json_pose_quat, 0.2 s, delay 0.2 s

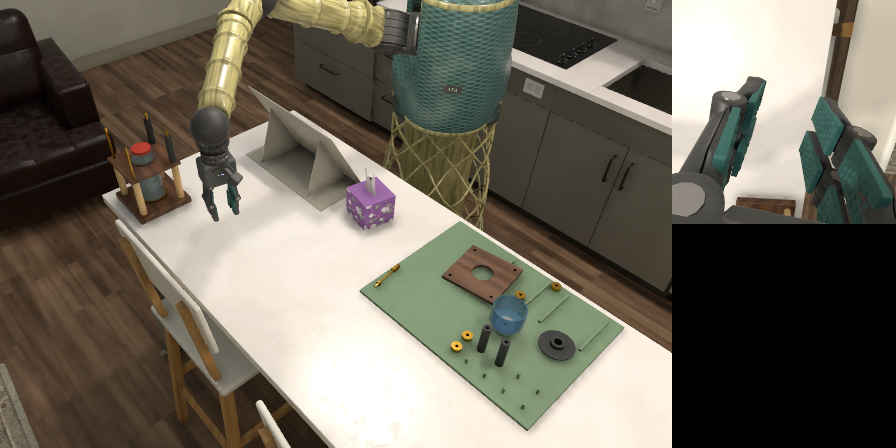R 870 -551 309, 1 0 -100, 62 -78 1, 40. Base. Camera 1901 -108 1250, -73 -11 -67, -16 99 1
{"arm": {"position": [0.870, -0.551, 0.309], "rotation": [0.004, 0.944, 0.329, 0.004], "gripper": 0.040}, "base": [0.000, 0.000, 0.000]}

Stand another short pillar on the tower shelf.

{"arm": {"position": [0.870, -0.550, 0.309], "rotation": [0.005, 0.944, 0.329, 0.005]}, "base": [0.000, 0.000, 0.253]}
